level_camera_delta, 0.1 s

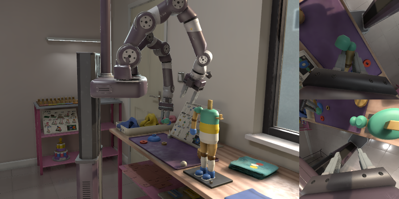R 191 196 1331, -28 90 33, 70 43 -58, 53. L 102 412 1749, -14 95 -27, -96 -6 27, 24. Base. Camera 606, 0 15 99, 100 -1 0

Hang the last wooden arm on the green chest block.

R496512573520525512500 L516446454479472505476
